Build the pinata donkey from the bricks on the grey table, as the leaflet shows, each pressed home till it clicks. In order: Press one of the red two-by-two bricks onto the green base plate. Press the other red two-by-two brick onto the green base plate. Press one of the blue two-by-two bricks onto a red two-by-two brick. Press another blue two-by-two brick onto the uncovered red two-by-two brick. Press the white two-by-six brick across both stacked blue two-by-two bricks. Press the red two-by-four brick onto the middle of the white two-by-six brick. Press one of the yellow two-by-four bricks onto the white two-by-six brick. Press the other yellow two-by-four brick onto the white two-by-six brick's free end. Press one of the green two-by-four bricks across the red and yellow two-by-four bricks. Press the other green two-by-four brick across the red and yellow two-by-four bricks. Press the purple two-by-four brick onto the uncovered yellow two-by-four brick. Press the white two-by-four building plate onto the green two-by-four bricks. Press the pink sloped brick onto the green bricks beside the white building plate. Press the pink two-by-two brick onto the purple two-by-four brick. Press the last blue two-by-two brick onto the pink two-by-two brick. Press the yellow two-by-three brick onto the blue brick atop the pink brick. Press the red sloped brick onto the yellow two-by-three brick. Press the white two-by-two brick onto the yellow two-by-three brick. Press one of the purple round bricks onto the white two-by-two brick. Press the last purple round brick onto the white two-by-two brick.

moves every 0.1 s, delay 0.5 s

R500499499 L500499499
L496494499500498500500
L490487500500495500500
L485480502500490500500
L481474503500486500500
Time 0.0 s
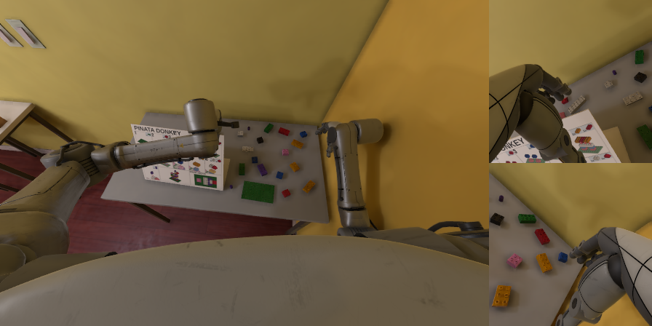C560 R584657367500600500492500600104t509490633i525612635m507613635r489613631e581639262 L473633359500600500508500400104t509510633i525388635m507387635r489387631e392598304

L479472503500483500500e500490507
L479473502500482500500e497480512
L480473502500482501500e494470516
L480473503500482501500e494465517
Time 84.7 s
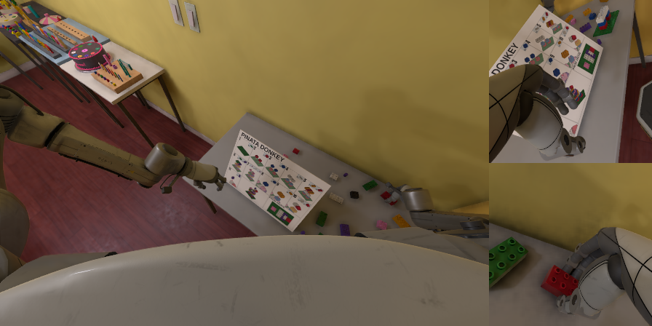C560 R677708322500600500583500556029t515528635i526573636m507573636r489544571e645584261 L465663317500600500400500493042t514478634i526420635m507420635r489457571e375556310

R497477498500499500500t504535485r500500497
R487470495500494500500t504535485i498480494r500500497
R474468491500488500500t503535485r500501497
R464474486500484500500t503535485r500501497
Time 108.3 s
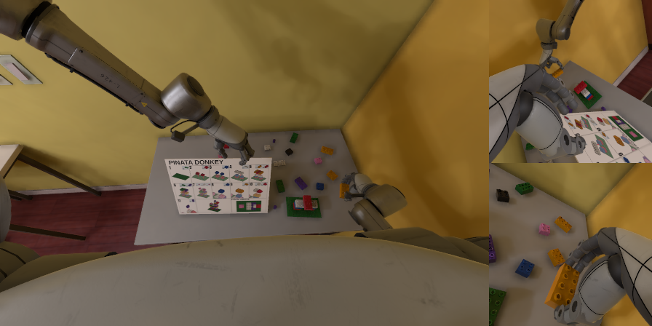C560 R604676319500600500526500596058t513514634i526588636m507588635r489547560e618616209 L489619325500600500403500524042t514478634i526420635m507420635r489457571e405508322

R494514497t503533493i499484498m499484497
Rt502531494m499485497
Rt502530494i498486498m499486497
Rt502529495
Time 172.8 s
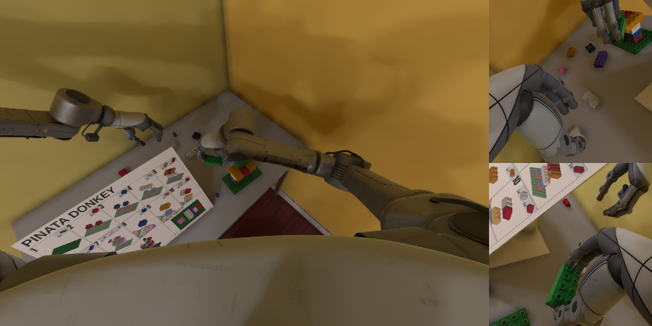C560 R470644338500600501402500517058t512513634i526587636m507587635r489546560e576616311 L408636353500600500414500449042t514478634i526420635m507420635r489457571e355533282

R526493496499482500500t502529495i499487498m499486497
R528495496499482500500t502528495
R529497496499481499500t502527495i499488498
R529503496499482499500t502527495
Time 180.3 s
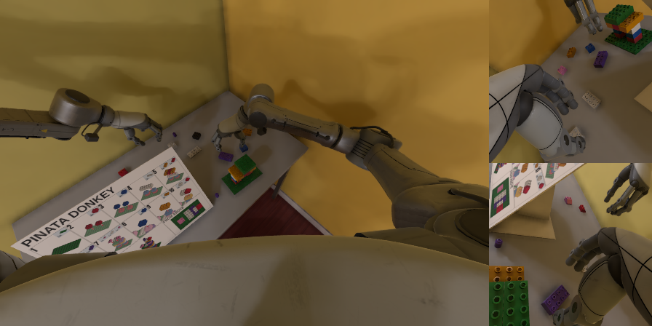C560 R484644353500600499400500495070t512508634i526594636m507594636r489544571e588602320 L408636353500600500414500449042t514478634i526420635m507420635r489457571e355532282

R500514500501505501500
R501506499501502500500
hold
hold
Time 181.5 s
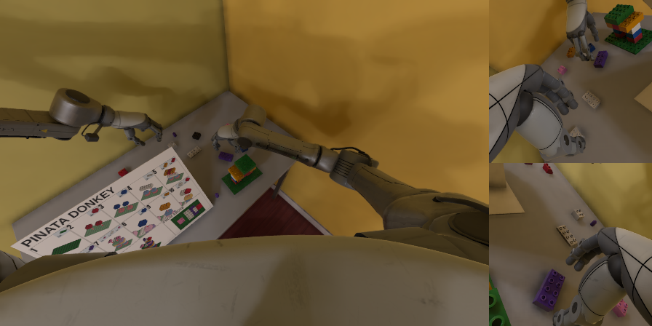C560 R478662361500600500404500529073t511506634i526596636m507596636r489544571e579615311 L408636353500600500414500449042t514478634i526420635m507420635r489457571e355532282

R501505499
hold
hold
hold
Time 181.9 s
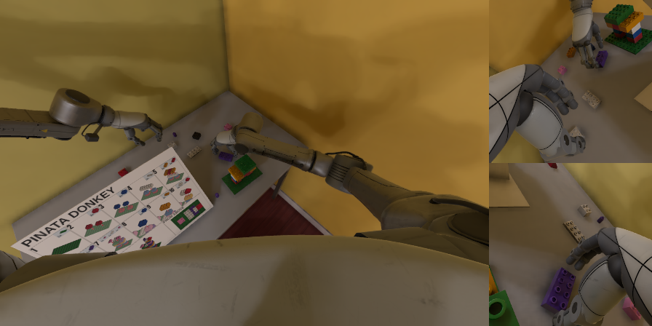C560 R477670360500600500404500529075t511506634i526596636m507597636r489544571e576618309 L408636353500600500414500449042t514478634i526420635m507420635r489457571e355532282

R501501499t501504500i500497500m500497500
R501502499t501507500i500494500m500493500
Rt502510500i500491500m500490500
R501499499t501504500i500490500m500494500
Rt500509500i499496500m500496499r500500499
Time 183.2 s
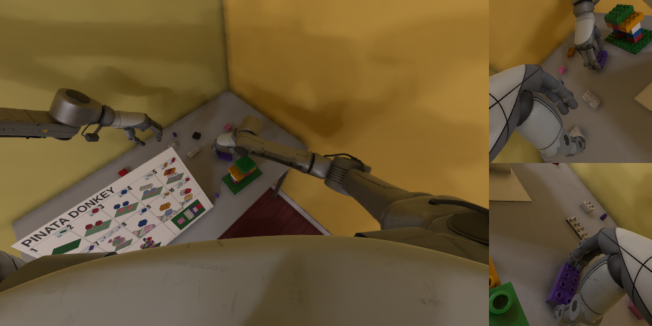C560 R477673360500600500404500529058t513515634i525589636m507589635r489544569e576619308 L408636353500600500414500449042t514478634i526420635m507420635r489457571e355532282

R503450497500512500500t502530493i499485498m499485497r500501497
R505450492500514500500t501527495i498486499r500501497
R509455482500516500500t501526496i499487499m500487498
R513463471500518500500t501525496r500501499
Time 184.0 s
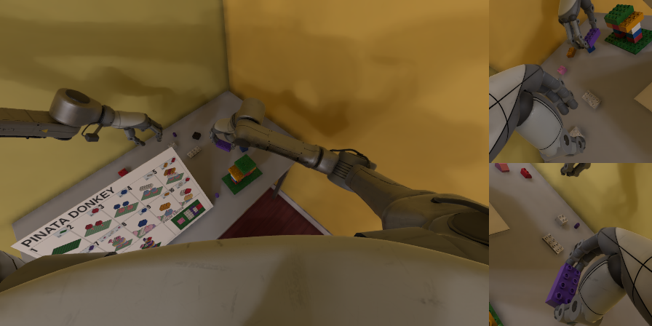C560 R478646358500600501412499547058t513514634i526588636m507588635r489545561e578616310 L408636353500600500414500449042t514478634i526420635m507420635r489457571e355533282

R513516467500510499500t503539490i498481497m499480495
R508517479499506499500t503539490
R504511490t502538490m499481495
Rt502535492i498482498m499482496
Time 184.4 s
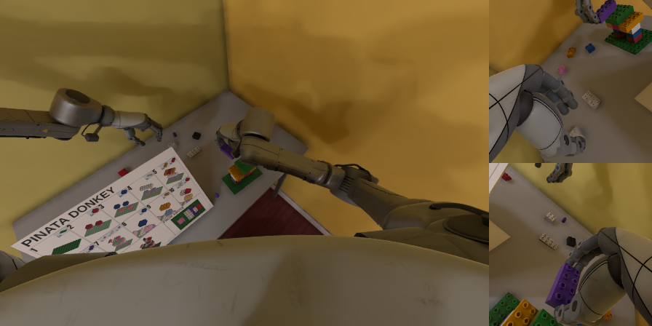C560 R485638342499600501427499568058t513514634i526588636m508588635r489546561e580622302 L408636353500600500414500449042t514478634i526420635m507420635r489457571e355533282

R501501499t502532493i499484498m499484496
Rt501529494i499486498m499485497
Rt501526495i499487498m499487497
R502500499500500501500t501525496i499488499
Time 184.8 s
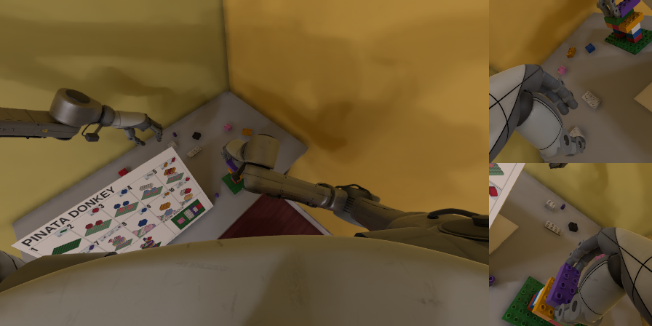C560 R489644331500600500437500577058t513515634i526588636m507588635r489546561e582630289 L408636354500600500414500449042t514478634i526420635m507420635r489457571e355533282

R502503500t501524496m500488498
R502509500t501526495m500487497
R502513500t501529494i499486498m500486497
R502512499t502534492i498483497m499483496
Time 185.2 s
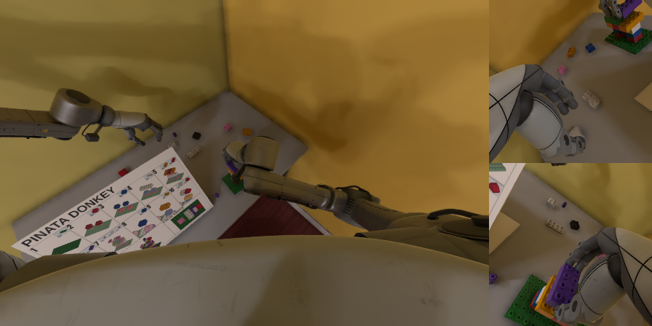C560 R490644330500600500437500577058t513514634i526588635m507588635r489546561e583631288 L408636354500600500414500449042t514478634i526420635m507420635r489457571e355533282

R501509499500500501500t502538490i498481497m499481495
R501507500t502538490
R501505500t502537491
Rt502536492i499482498m499482496
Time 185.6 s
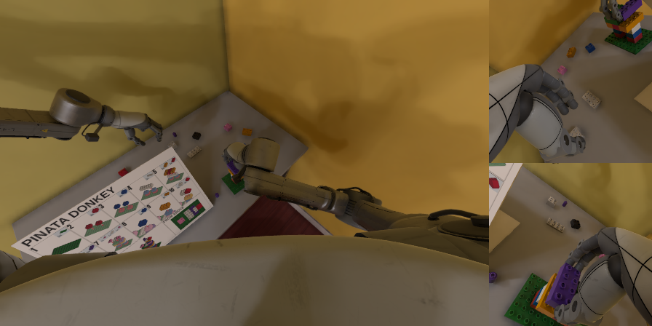C560 R490647331499600500437500577058t513514634i526588636m507588635r489546561e583631286 L408636354500600500414500449042t514478634i526420635m507420635r489457571e355533282

R501501499t501534492i499483498m499483496
Rt501531494i499485499m499485497
Rt501528494i499486498m500486497
Rt500526495i499487498m500487497
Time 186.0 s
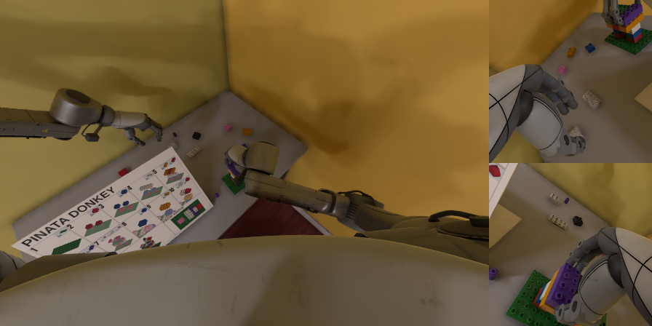C560 R490651331499600500437499577058t513515634i526588635m507588635r489546561e585632284 L408636354500600500414500449042t514478634i526420635m507420635r489457571e355533282

R501500500t500526496i499488499m500487498
Rt500527495i499487499
R502500500t501531494i499486499m499485497
R502501500t501532493i499485498
Rt501534492i498483498m499483496
Rt501535492
Rt501535492
Rt501534492
Rt501526496i499488499m499487498
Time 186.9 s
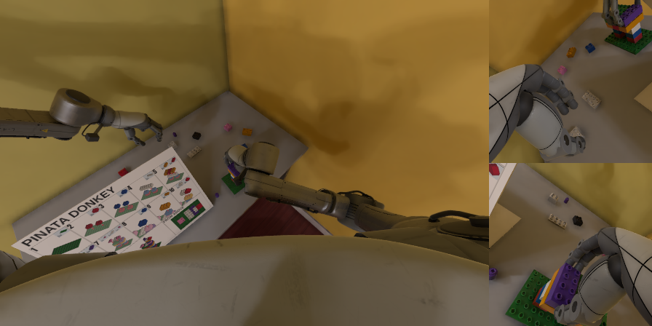C560 R490651331499600500437499577058t513514634i526588635m507588635r489546561e585632284 L408636354500600500414500449042t514478634i526420635m507420635r489457571e355533282

R501500500t500509500i500496500m500496500
Rt500499500i500501500m500501500
R501499499
Ri500501500m500501500
R501500499t500500499i500501500m500501500
R501499499t500498500i500503500m500503500
R501493499t499493500i500506500m500506500r500499503
R500486500t499495500m500505500r500499506
R495485505t500498500i499502500m500502500r500499506
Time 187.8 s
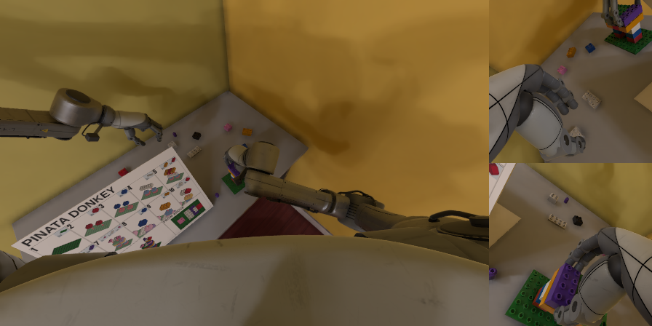C560 R490651331499600500437499577062t512512634i526590635m507590636r489546561e585632284 L408636354500600500414500449042t514478634i526420635m507420635r489457571e355533282

R488488511500500499500i499499500m499499500r500499506
R483495515r500499505
R482500516r500499504
R489504511501500500500
R496506504
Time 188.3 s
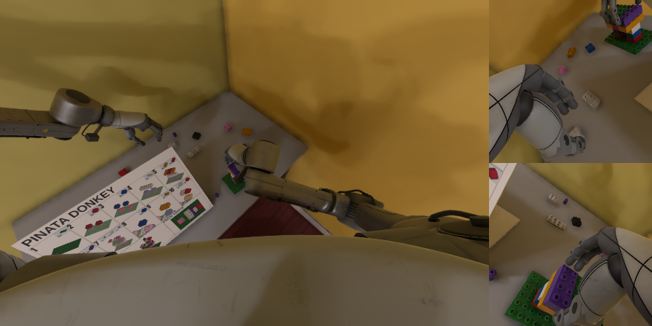C560 R490649331499600500437499577072t511507634i526595636m507595636r489545563e584631285 L408636354500600500414500449042t514478634i526420635m507420635r489457571e355533282

R500507500
R502510499t500502501
R502512499t501504501
R503514499
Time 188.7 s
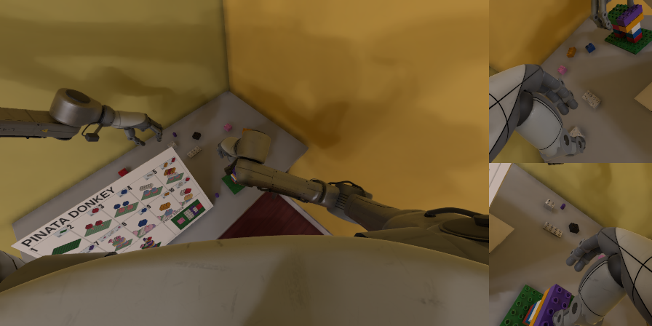C560 R484647337500600499437501577071t512507634i525594636m506594636r489544570e577630292 L408636354500600500414500449042t514478634i526420635m507420635r489457571e355533282

R504517500
R504519500t501505501
hold
R504519499t501506501
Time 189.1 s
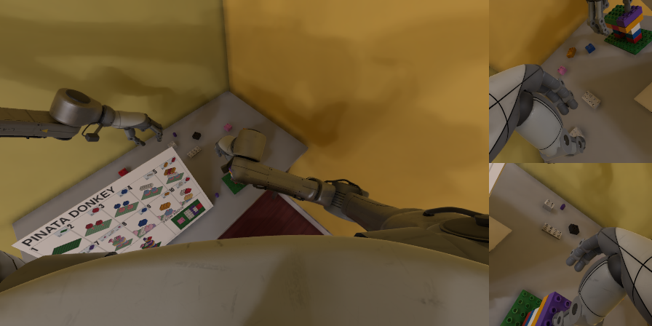C560 R482648339500600500437500577072t511506633i525594636m506594636r489544571e575630293 L408636354500600501414500449042t514478634i526420635m507420635r489457571e355533282

hold
Rt501507502
R505516499
R504506499t501508502
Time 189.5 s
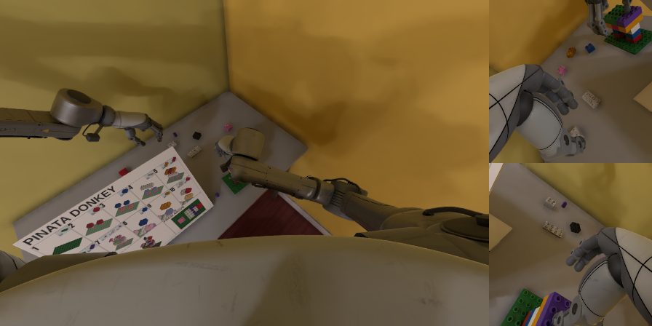C560 R482649340502600499437503577073t511506633i525594636m506594636r489544571e575630294 L408636354500600501414500449042t514478634i526420635m507420635r489457571e355533283

R503495498t501508501 L500499499
R501487500 L494501494500498500500
R497481501t500501500 L486503486500495500500
R489484507t499496499 L476507476500490500500
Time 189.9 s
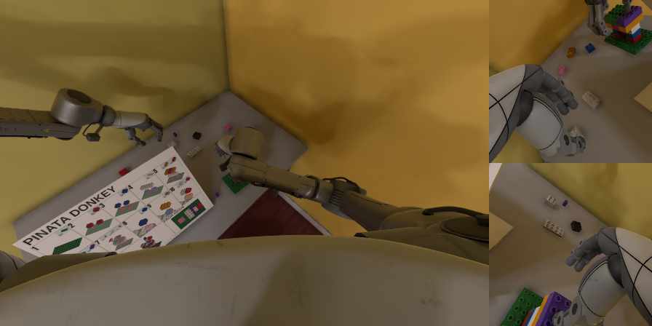C560 R482649340504600498437504577073t511506633i525594636m506594636r489544571e574629295 L408636354500600501414500449042t514478634i526420635m507420635r489457571e355533283

R481490514501500501500t499495499 L468510471500486500500
R481497517 L465512469500484500500
R485500514 L465513469500483500500
R494501507 L466512469500484501500
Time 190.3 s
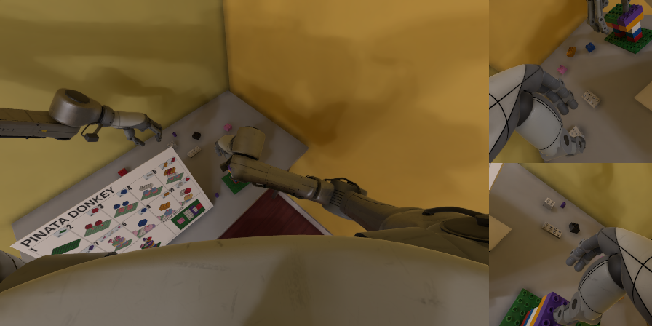C560 R482646339501600499437502578065t512513635i525594636m506594636r489544571e574629293 L407636353500600500415500448042t514478634i526420635m507420635r489457571e354533280

L467511470500485501500
L474508475500489500500
R501499499 L481506482500493500500
L490504491
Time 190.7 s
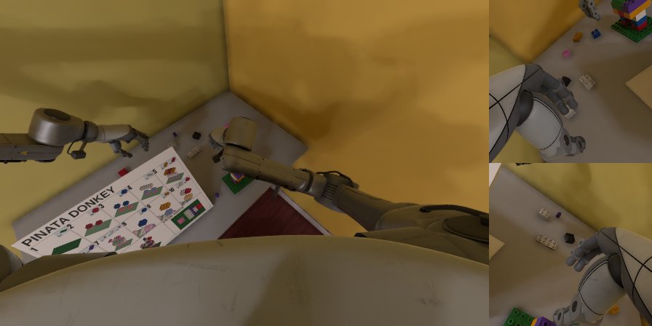C560 R476642344500600500437500578069t512509634i525594636m506594636r489544571e568627299 L394641342500600500426500433042t514478634i526420635m507420635r489457571e349534267

hold
R501500500
hold
hold
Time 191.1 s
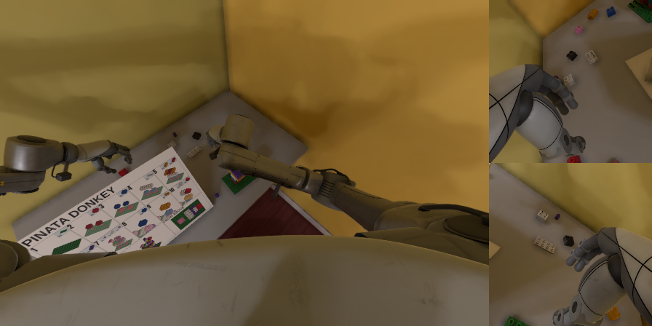C560 R474642346500600500437500578070t512508634i525594636m506594636r489544571e567627300 L380645330500600500442500419042t514478634i526420635m507420635r489457571e345536251

hold
hold
L502499499
hold
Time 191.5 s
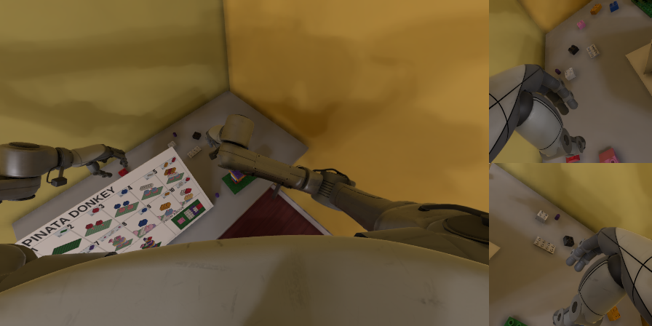C560 R474642347500600500437500578070t512508634i525594636m506594636r489544571e567627300 L378647328500600500444500417042t514478634i526420635m507420635r489457571e345537248

hold
hold
Rt500499500i500501500m500499499
Rt499495501i498505501m499486496
Rt498489501i495512501m499463478
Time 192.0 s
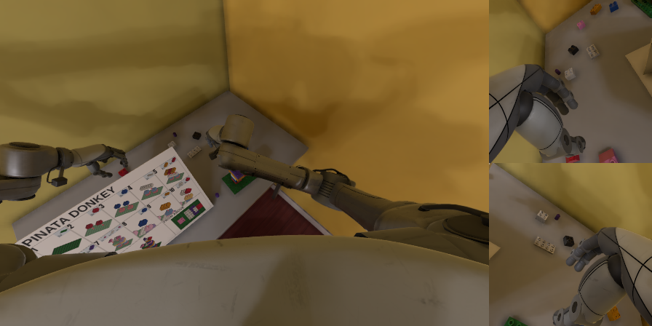C560 R474642347500600500437500578070t512508634i525594636m506594636r489544571e567627300 L378647328500600500444500417042t514478634i526420635m507420635r489457571e345537248

Rt497485499i493512500m500457458
Rt498487498i493512498m501469455
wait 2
Rm500500494
Rm500501495
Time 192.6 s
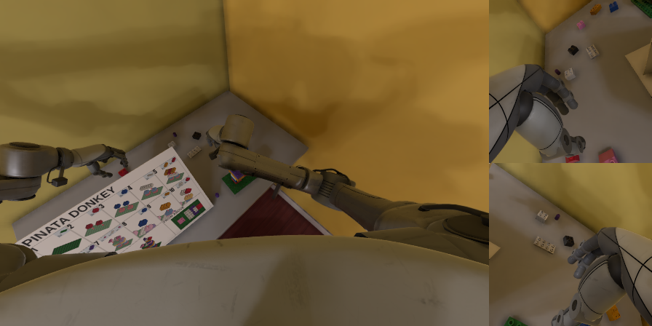C560 R474642347500600500437500578069t510500635i522604637m506567623r489544571e567627300 L378647328500600500444500417042t514478634i526420635m507420635r489457571e345536248

R497499502t501506501i500497501
R490500507t502509501i500493501
R480501513500498500500t502511500i500490500e484490516
R471502520500497500500t502510500i500490500e483479529
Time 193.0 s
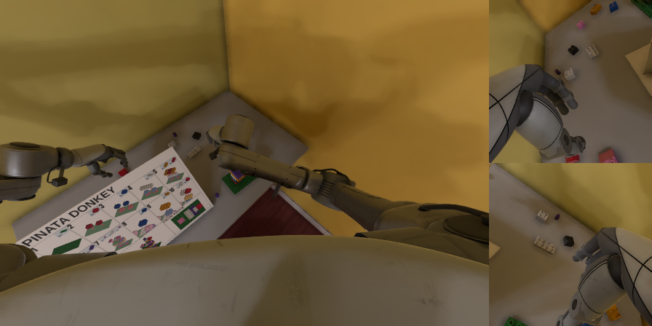C560 R474642347500600500437500578073t509490633i516611635m507546585r489544571e567627300 L378647328500600500444500417042t514478634i526420635m507420635r489457571e345537248

R465505524500496500500t502510499i500491499e478476530
R462508526501496501500t502510495i500490495e471480522
R463513525501495501500t503511492i500489492e468486514
R465520523501495501500t503510490i500490490e467488510
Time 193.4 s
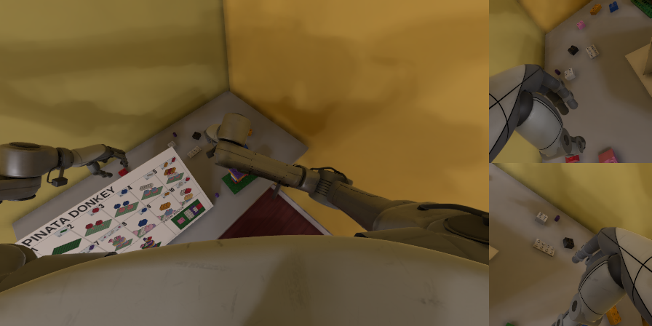C560 R470643349500600500437500577063t510497634i516605636m507548580r489544571e564626301 L378646328500600500444500417042t514478634i526420635m507420635r489457571e345537248

R471528520501495501500t502509492i500491492e471492505
R479534515501495501500t500506500i500494500m500500499r500500499
R488534508t499497502i499501499m500499500r500500501
R495529503501498501500t500498499i500499499
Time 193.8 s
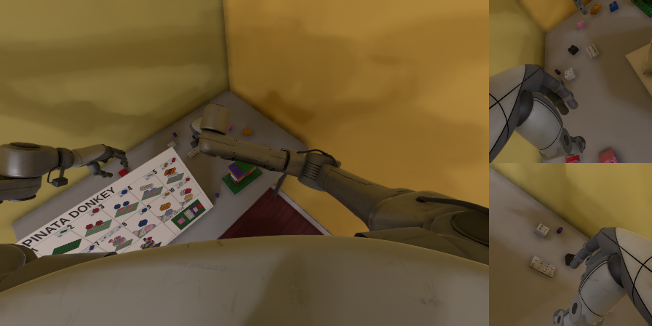C560 R455646359501600500432500574043t512511631i517591633m507547580r489544571e555618311 L378647328500600500444500417042t514478634i526420635m507420635r489457571e345537248

R499519500t500500497m500500501r500500501
Rt501503497
Rt500502501i501496499r500500499
Rt500511499i502487496m500500497r500500497
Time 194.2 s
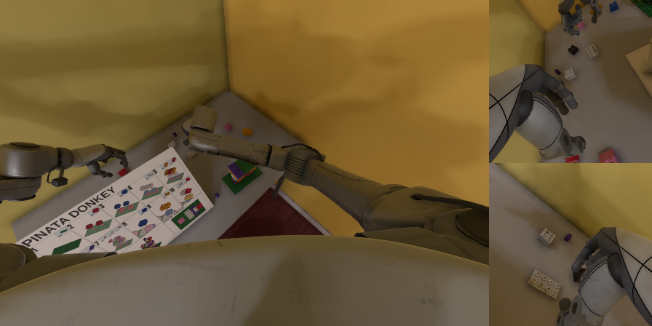C560 R444659367501600500427501568028t515521624i516581626m507548580r489544571e544614314 L378647328500600500444500417042t514478634i526420635m507420635r489457571e345536248

Rt500499500i500501500m500500499r500500499
R499501499t500499499i500501500
R495504499t500497500i499507502m500500502r500500502
R491508499m500500501r500500501
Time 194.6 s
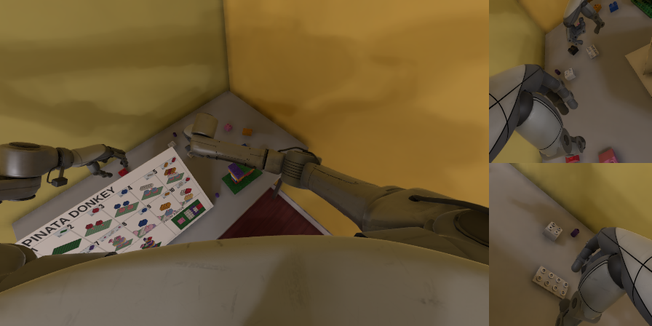C560 R443665368500600500426500567028t515520622i517580624m507547581r489544572e541615312 L378646328500600500444500417042t514478634i526420635m507420635r489457571e345536248

R491513500
R494517499e489497499
R497519499e494495503
R500518499e496496504
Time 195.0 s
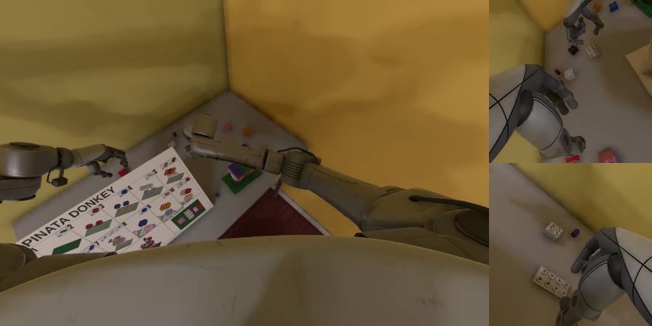C560 R442666368500600500426500567025t515521622i517577623m507547579r489544570e541615312 L378647328500600500444500417042t514478634i526420635m507420635r489457571e345536248

R501514500e496498501
R501507500e495499499
Re496500498
hold
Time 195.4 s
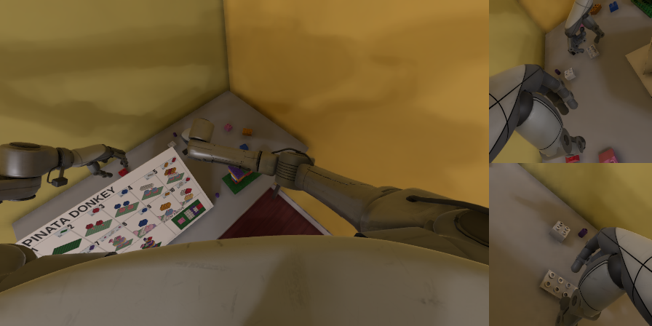C560 R438673368501600500426500567025t515522622i517579623m507547580r489544571e536615311 L378647328500600500444500417042t514478634i526420635m507420635r489457571e345537248

Ri500502501
R502502499
Rt501504500i500498501
Rt501505500i500496501
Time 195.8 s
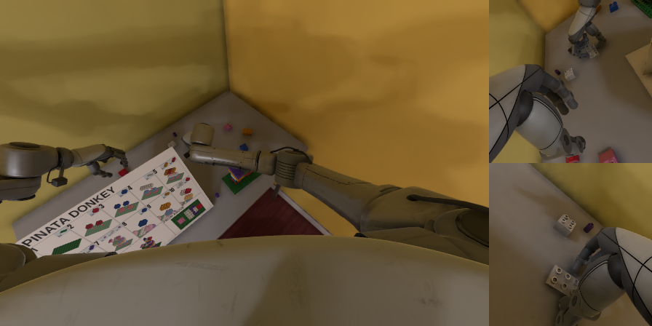C560 R438677368500600501426500567025t515522622i517579623m507547580r489544571e535614312 L378646328500600500444500417042t514478634i526420635m507420635r489457571e345536248

hold
Rt501504500i501496500
Rt501504500i501496500
Rt501504500i501496500
R502502498t501504501i500496501
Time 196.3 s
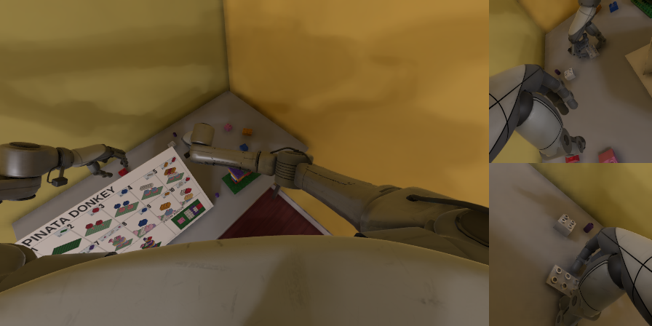C560 R438677368500600501426499567024t515523622i517578623m507547580r489544571e535614311 L378647328500600500444500417042t514478634i526420635m507420635r489457571e345536248

Rt500499501i500501501
Rt500502500i500498500m500500499r500500499
Rt500504499i500496499m500500496r500500497
Rt500503499
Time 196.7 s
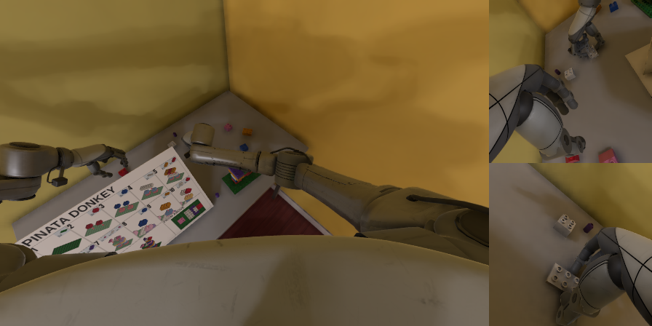C560 R438677368500600501426499567016t516528622i518574623m507547580r489544571e535614311 L378646328500600500444500417042t514478634i526420635m507420635r489457571e345536248

Rt500504499m500500497r500500497
Rt500504499m500500497r500500497
hold
Rt500504500m500500497r500500497
R502496498t500504500m500500497r500501497
R502486498
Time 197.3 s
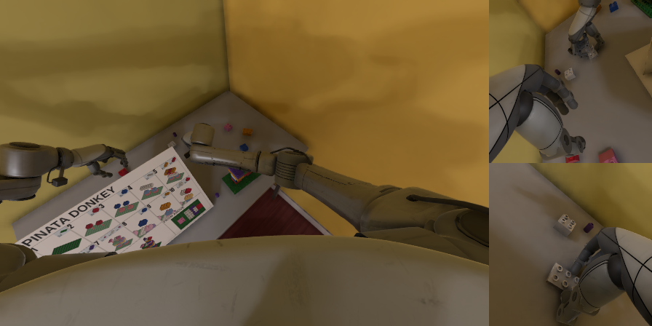C560 R438677368500600501426499567014t516530622i518573623m507547577r489544569e535614311 L378646328500600500444500417042t514478634i526420635m507420635r489457571e345536248

R503471498499496500500t500504499i501495499m500500497r500501498
R505458497500491500500t500504499i501495499m500501498r500501498
R510454494500486500500t500504499
R517458490500483500500t500504499
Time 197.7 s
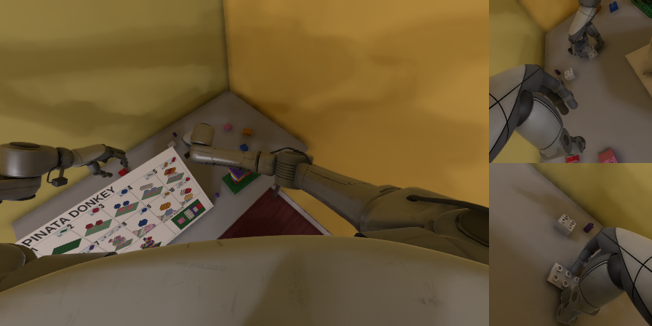C560 R438677368500600501426499567014t516530622i518573622m507547574r489544566e535614311 L378646328500600500444500417042t514478634i526420635m507420635r489457571e345536248

R523465487499481500500t500505499e533479522
R526471486499480500500t500505499
R527476485499480500500
R527480485499481500500
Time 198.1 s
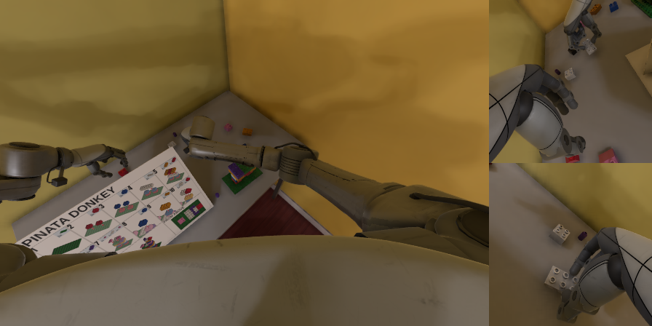C560 R439667367500600501422500563013t517532622i518572623m507548570r489545563e540612315 L378646328500600500444500417042t514478634i526420635m507420635r489457571e345536248

R527483485499481500500
R528485484499480500500
R528486484499480499500
R529488484499481499500
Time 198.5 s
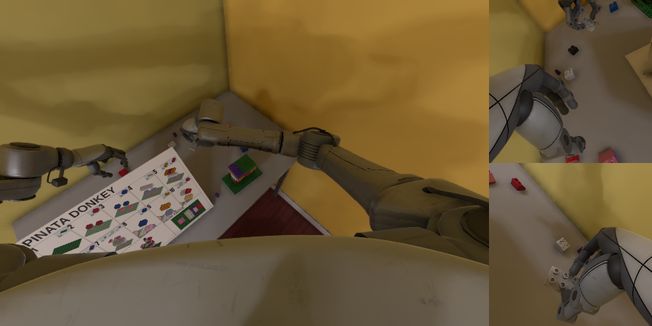C560 R447652363500600501409499541013t517531622i518572623m507548570r489545562e554605323 L378647328500600500444500417042t514478634i526420635m507420635r489457571e345537248

R529489484499481500500
R529490484499480500500t500505498i501495498
R530492483499480500500t500505498
R531494482499481500500t500505498
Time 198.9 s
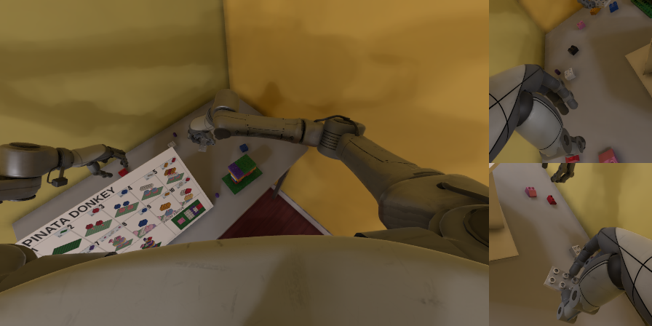C560 R458645357499600501401499514013t517532622i518572623m507548570r489545562e568598328 L378647328500600500444500417042t514478634i526420635m507420635r489457571e345537248

R532495482499481500500t499505499
R534497481499480499500t499505499
R536502480499481499500t499505499
R536508480499481499500
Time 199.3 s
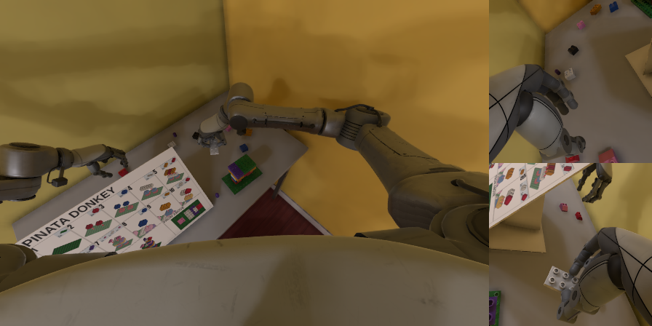C560 R470641350500600501401500486013t517532622i518572623m507548570r489545562e579590330 L378647328500600500444500417042t514478634i526420635m507420635r489457571e345537248

R530514483499484500500
R520519489499488500500
R510517494499492499500
R504509497
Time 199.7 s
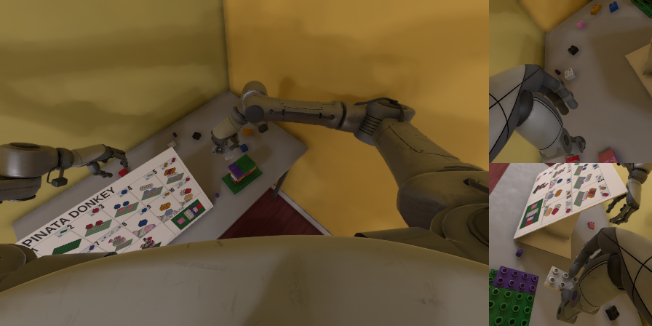C560 R483639343499600501409500459013t516531622i518572623m507548570r489545562e589585330 L378647328500600500444500417042t514478634i526420635m507420635r489457571e345537248

R501501498500499500500
R501499499
hold
Re498507498
